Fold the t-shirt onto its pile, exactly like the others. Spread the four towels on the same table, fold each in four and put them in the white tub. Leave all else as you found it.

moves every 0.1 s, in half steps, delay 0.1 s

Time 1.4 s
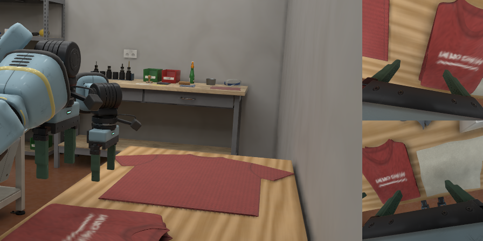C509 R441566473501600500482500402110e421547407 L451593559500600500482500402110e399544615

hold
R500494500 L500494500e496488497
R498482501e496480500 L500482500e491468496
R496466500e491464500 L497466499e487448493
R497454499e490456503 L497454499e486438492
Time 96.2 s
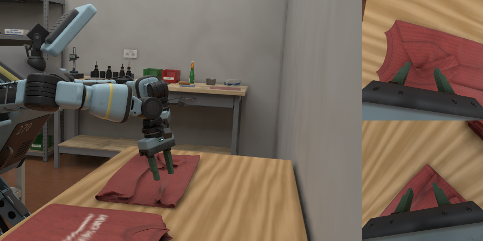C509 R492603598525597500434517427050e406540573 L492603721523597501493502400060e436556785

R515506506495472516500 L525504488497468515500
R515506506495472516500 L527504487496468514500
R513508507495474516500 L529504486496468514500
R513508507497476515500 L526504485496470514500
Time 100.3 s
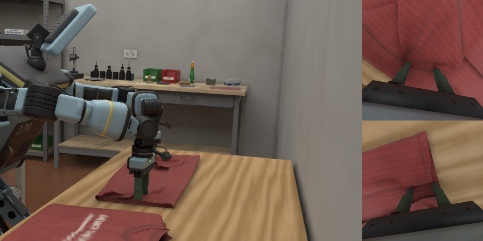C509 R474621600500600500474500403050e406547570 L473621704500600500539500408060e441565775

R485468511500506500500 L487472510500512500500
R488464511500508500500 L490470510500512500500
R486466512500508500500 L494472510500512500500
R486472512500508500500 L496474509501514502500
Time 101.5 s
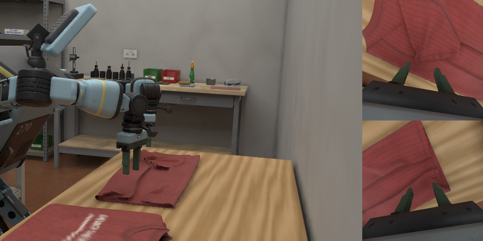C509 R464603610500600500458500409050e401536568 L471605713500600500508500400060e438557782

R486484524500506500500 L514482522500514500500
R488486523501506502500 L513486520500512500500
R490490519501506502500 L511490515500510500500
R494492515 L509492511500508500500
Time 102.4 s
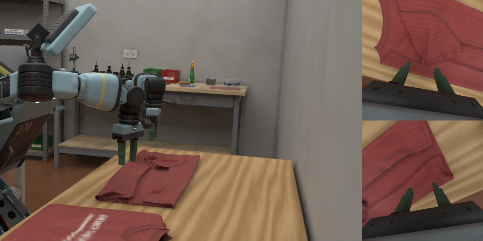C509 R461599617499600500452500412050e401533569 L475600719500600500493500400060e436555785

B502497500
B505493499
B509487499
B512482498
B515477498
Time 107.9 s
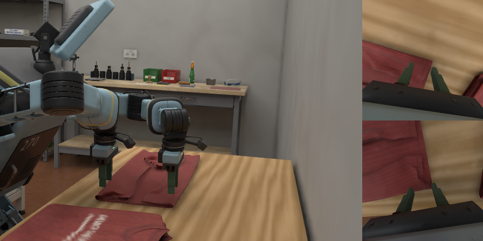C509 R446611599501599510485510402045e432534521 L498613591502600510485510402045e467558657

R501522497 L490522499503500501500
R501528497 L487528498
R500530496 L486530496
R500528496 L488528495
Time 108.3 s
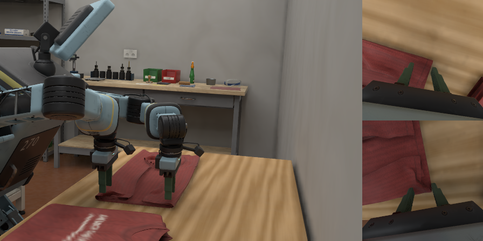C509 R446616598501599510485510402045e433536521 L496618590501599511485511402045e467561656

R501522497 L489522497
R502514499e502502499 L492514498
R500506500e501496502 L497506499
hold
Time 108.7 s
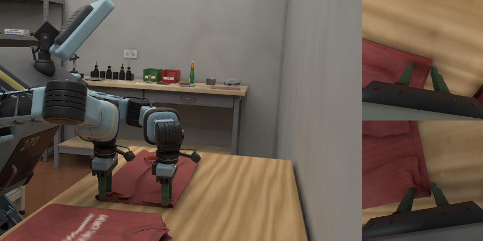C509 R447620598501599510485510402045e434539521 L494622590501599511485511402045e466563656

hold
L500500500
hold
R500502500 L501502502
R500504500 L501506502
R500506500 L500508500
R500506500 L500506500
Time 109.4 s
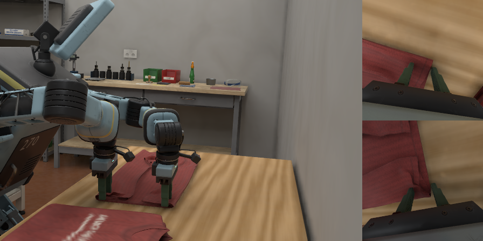C509 R447621598501599510485510402045e434539521 L494623590501599511485511402045e466564657

R500506500 L500506500
R500504500 L500506500
R500504500 L500506500
R501506502 L500506500
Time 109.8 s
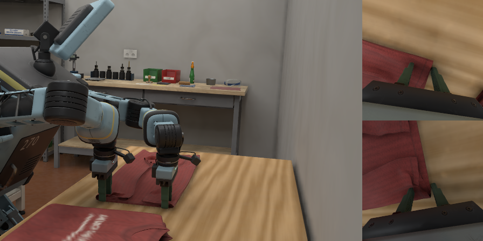C509 R447622598501599510485510402045e434540521 L494624590501599511485511402045e466565657

R501506502 L499506503
R500506500 L499508503
hold
hold
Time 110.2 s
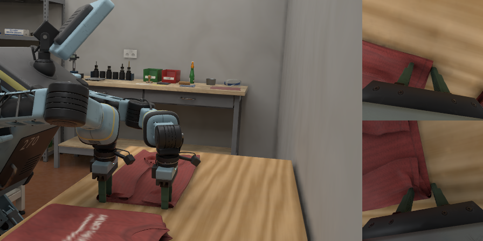C509 R447623598501599510485510402045e435540521 L494624590502599510485510402045e466565657

hold
R500502500500500500489 L499508503503500501490
R500500504 L501506506
R500500509 L501506511
R502500508 L502506512502500499497
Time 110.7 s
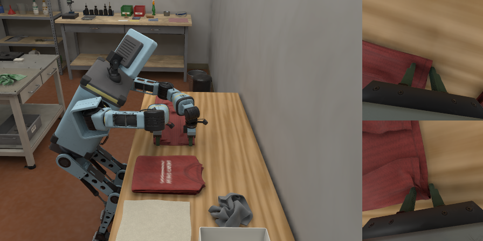C530 R469754637500599510502510401034e470671559 L517755637500599510502510401035e478696698

hold
hold
hold
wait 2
R501502502500500500490 L501504508503500501490
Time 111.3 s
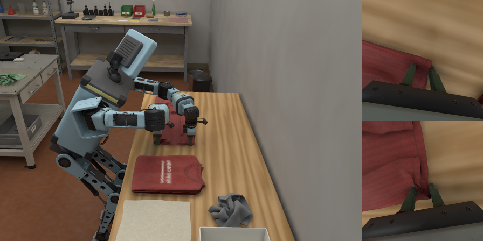C530 R469754638500599510502510401034e471671560 L517755638500599510502510401033e478696699

R501502508 L500504513
R499502509 L499504511500500500500
R499502504
hold
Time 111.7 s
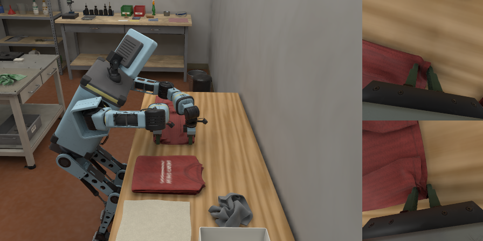C530 R469754639500599510502510401024e471672561 L517755640500599511502511401023e478696701

hold
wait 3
R501502502500500500490 L501504504500500500490
R500504506 L501506508500500500490
R501504508 L501506508
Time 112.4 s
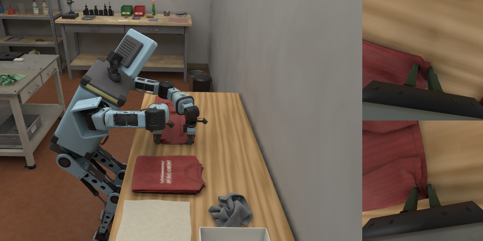C530 R469754639500599510502510401019e471672562 L517755640500599511502511401021e478696701

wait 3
L501506504
hold
hold
R501504504500500500493 L499506504500500500493
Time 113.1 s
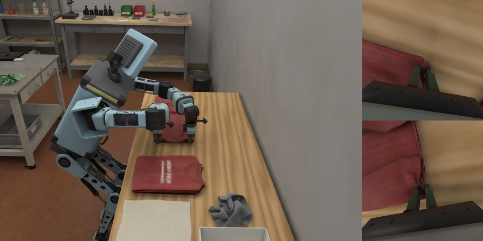C530 R469754640500599510502510401014e472672563 L517755640500599511502511401014e478696702

R501504508500500500493 L501506508500500500493
R501504508500500500493 L501506510501500502493
hold
hold
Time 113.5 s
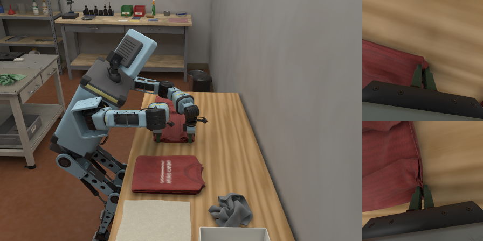C530 R469754641500599511502511401007e472672563 L516755642500599511502511401006e479696703

hold
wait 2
R501494502496500501500 L501496504496498499500
R499484503494500500500 L501486504494498500500
R499472504489500499500 L501474504489500499500
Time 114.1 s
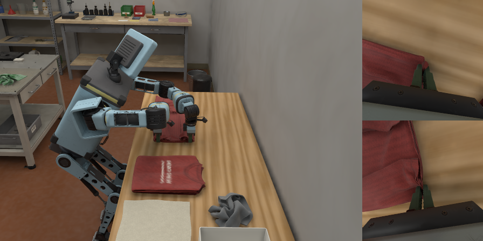C530 R469753641500600509502509400006e472671564 L517754642500600509502509400006e479696704

R499464503487500500500 L501464504487500498500
R499458504487500500500 L500458506487500498490
R500456506485500501500 L500456506485500501500
R499454509485500501500 L500454506485500501500
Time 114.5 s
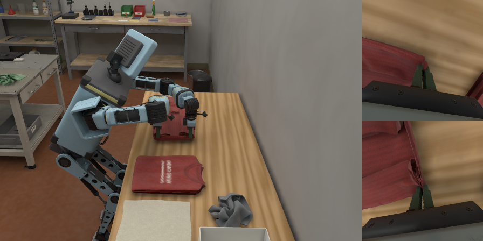C530 R469745642500600500502500400006e472666569 L517746643501600500502500400005e480694710

R499454511485500499500 L499454509485500499500
R499456511485500499500e494464538 L498456511485500499500
R500456513485500501500e492464539 L500456513485500501500
R500456513485500501500 L500456513485500501500
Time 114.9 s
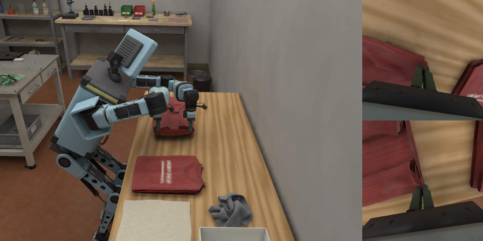C530 R468735644500599488502488401006e471658576 L517736645501599488502488401005e480692718

R500458513485500499500 L498456513485500501500e497486535
R499458515487500498500 L498458513485500501500e497486533
R500456517487500500500 L499458515487500498500e496490531
R500456517487500500500 L500458517487500500500e496488531
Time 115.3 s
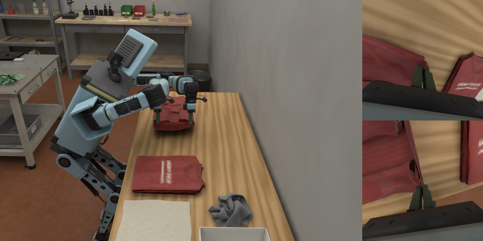C530 R468725648501597478502478403006e470652584 L516726648500597477502477403005e479689726

R500460517487500500500 L500458517487500500500e495490529
R500462517489500499500 L498460518489500499500
R500466517489500499500 L498466518489500499500
R498476513492500501500 L500476513492500501500
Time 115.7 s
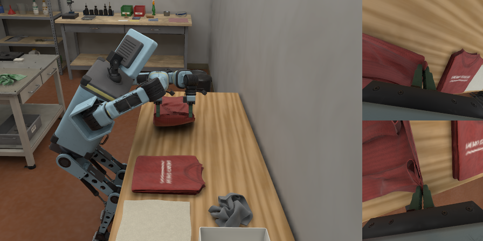C530 R468716651500595469502469405006e467648592 L516717652501595469502469405005e478687732

R499482509496500499500 L501482508
L499490503498500501500
R500498500
R500500500498500501500
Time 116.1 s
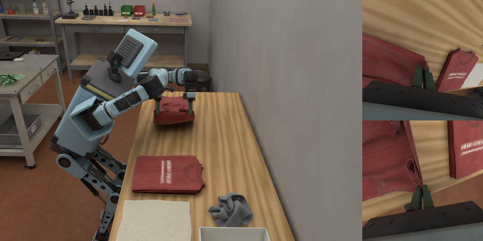C530 R468713653501594466502466406006e466646596 L516714654500594466503466406005e477686735

hold
hold
hold
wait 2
B500502500
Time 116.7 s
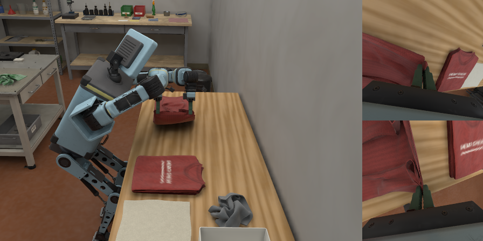C530 R468713653500594465502465406006e466646597 L516714654500594466503466406005e477686735

B500505500
L501500502 B500508500
B499511500
B499514500
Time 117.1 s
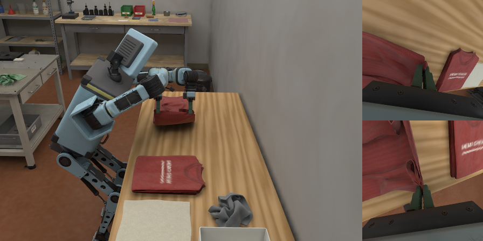C530 R468713656500594465502465406006e466646598 L516714656500594466503466406005e477686737

B499517500
B499519500
R501500502 B498521500
B498524500
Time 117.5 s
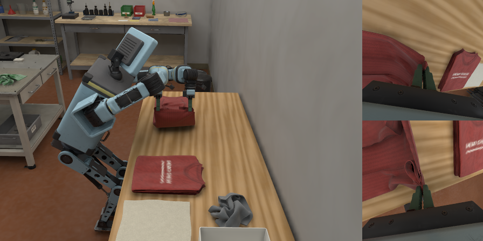C530 R468713663500594465502465406006e466646606 L516714664500594466503466406005e477686744

B498526500
B498528500
B498530500
B498531500
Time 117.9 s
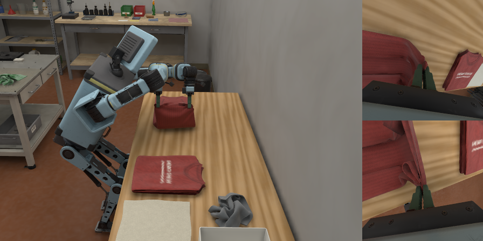C530 R467713675500594465502465406006e465646617 L515714676500594466503466406005e476686756

B498533500
B498535500
B498536500
B497537500
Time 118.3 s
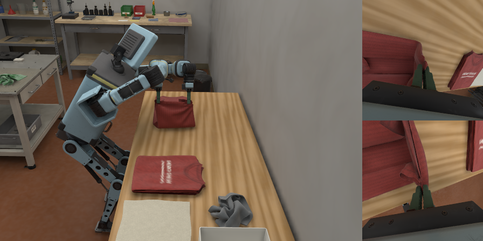C530 R466713690500594465502465406006e465646632 L515714691500594466503466406005e476686770

B497538500
B497538500
B498538500
B498539500
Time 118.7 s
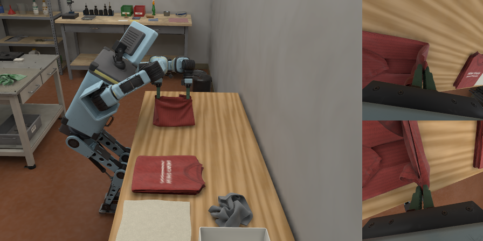C530 R465713707500594465502465406006e464646649 L514714708500594466503466406005e475686787

B497539500
B497538500
B497538500
B498538499
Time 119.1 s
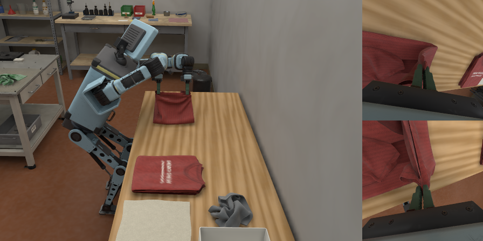C530 R465713725500594465502465406006e463646666 L513714725500594466503466406005e474686804

B498537499
B497536500
B497535501
B498533500
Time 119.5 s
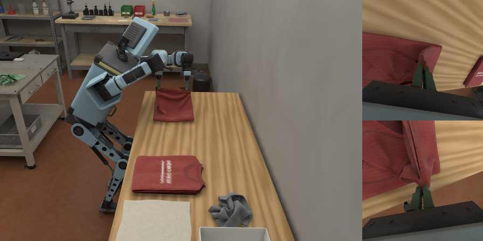C530 R464713741500594465502465406006e462646682 L512714742500594466502466406005e474686821

B498532500
B498530500
B498528500
B498526500
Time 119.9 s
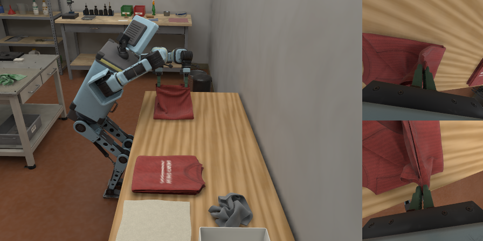C530 R463713755500594465502465406006e462646697 L512714756500594466502466406005e473686835

B498524500
B499522500
B499519500
B499516500
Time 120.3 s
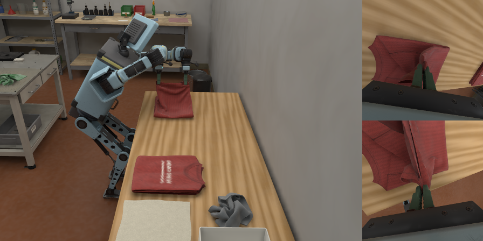C530 R463713765500594465502465406006e461646708 L511714766500594466502466406005e472686846

B499514500
B499512500
B499509500
B500506500
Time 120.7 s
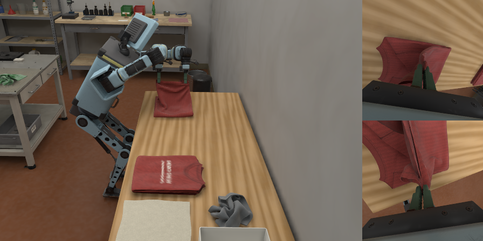C530 R463713771500594465502465406006e461646714 L511714772500594466502466406005e472686853

hold
hold
hold
hold
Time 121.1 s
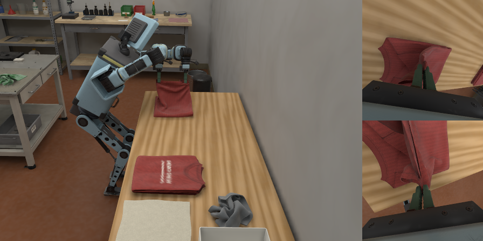C530 R463713772500594465502465406006e461646716 L511714773500594466502466406005e472686854

hold
hold
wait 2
R499500498 L499500498
R501500496 L501500496 B500502500
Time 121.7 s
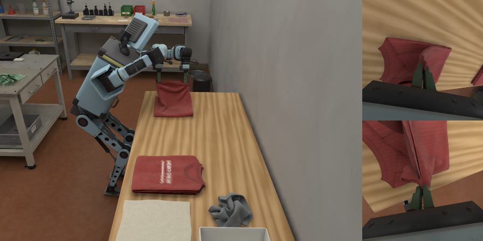C530 R463713772500594465502465406006e461646716 L511714773500594466502466406005e472686854

R500500494 L500500494 B500503500
R500500494 L500500494 B500504500
R501500491 L501500489 B500505500
R500500487 L500500487 B500506500
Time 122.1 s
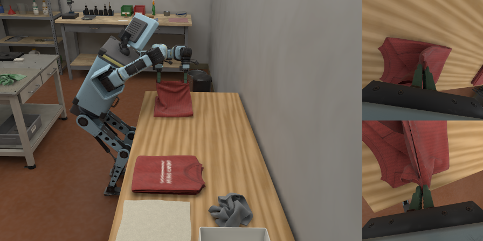C530 R463713772500594465502465406006e461646716 L511714773500594466502466406005e472686854

R499500485 L499500485 B500507500
R499500484 L499500485 B500508500
R500498483 L500500483 B500509500
R500500481 L500500481 B500509500
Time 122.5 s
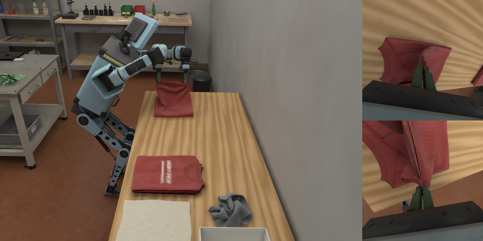C530 R463713772500594466502466406006e461646715 L511714773500594466502466406005e473686855

R500500481 L500498481 B500509500
R499500479 L499498479 B500510500
R499500479 L500500477 B500511500
R499500479 L501500478 B500511500
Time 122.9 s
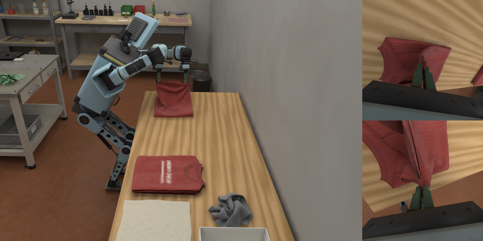C530 R463713772500594466502466406006e461646715 L511714772500594466502466406005e474686855

R499500479 L500500481 B500510501
R501498478 L500500481 B500510501
R499500479e494492483 L499500479 B500510500
R500500483 L500500481 B500509500
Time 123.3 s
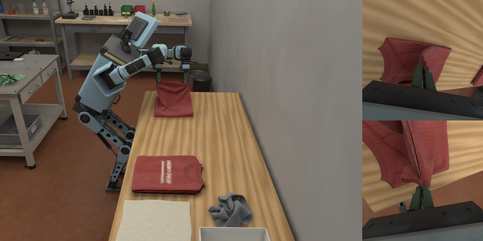C530 R463713772501594466502465406006e461646715 L511714773500594466503466406005e474686856

R500498483 L500500483 B500508500
R500500483 L500500481 B500508500
R499500484 L499500484 B500507500
R500500487 L500500487 B500507500
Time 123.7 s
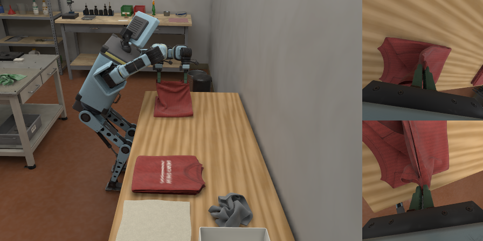C530 R463713772500594466502466406006e460645716 L511714772500594466503466406005e475685856

R501500489 L501500489 B500506500
R499500492 L499500492 B500504500
R500500494 L500500494 B500503500
R500500494
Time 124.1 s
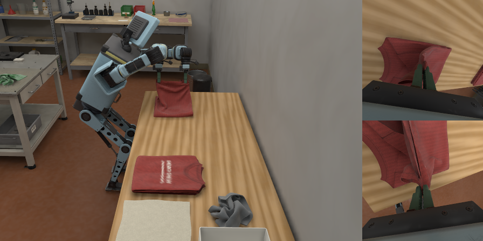C530 R463713772500594465502465406006e460645716 L511714773500594466503466406005e475685856

hold
hold
hold
hold
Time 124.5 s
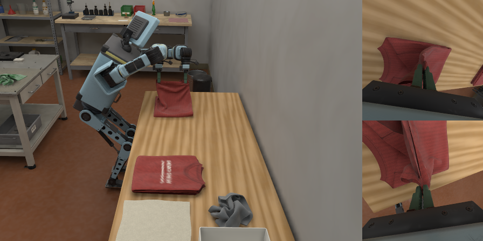C530 R463713771500594465502465406006e460645715 L511714772500594466503466406005e475685856

hold
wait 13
Re506512498
Re513526495
Re517534494
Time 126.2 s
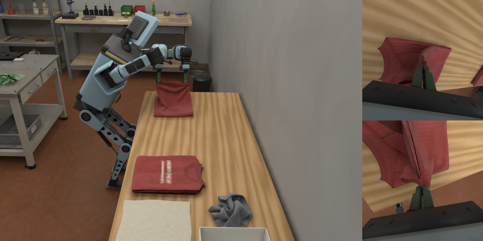C530 R463713772500594465502465406006e461646715 L511714772500594466503466406005e475685856

R501502502 L501502502
R501508508498500501500 L503508508497500499500
R499514515496500499500 L505512515494500500500
R501520521493500498500 L507518521492500501500
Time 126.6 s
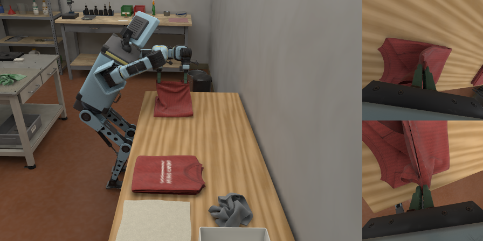C530 R463714773500594465502465407006e463651715 L511716773501594465502465406005e475686857

R502524523491498499500 L506522523491500499500
R500526523492498501500 L507526525491500499500
R500528523492500501500e505508545 L506528523491500499500
R502530523491500499500 L503530522491498499500
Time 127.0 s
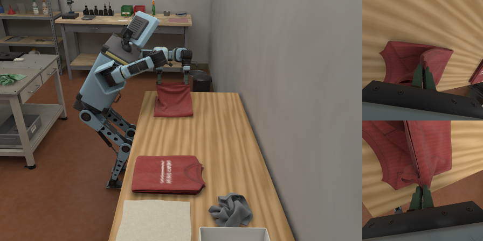C530 R463719778501591459503459409006e465653724 L513721779501591459502459409005e474691864

R501530521491498499500 L503530522489498499500
R498532520491498499500 L501530521489500499500
R498534520491500499500 L500532519492500501500
R498534518492500501500 L500534517492500501500
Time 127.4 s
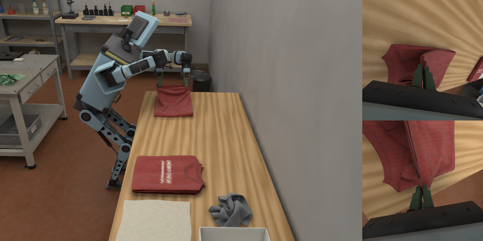C530 R463726782502588452503452412006e466656734 L513727783502588452503452412005e472698872

R500534517492500501500 L500534517491500499500
R499534515491500499500 L499534515489500499500
R499536515491500499500 L499536515489500499500
R498536513494500500500 L501536515e486522522
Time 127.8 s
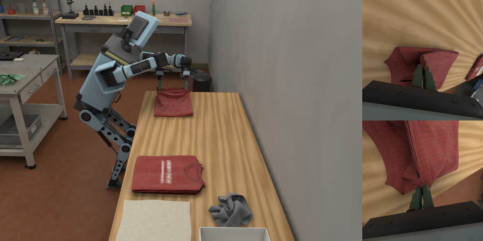C530 R463734786502584446503446416006e467661742 L513735787501584446503446416005e469705878

R500534513494500500500 L500534513494500500500e489516518
R501532510e503534522 L499532511494500500500
R499528509496500499500e508544510 L499530509496500499500
R498522507e506538506 L500522506497500499500
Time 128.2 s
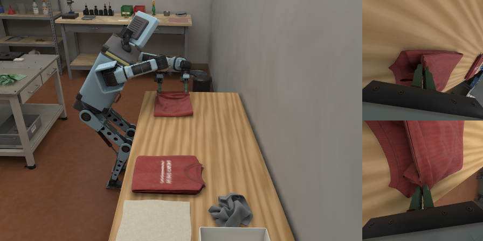C530 R463741789501582443502443418006e467668748 L513743790502582442503442418005e467710882

R499514503e504526505 L501514504
R500506500 L501508502498500501500
hold
R500500500 L500498500
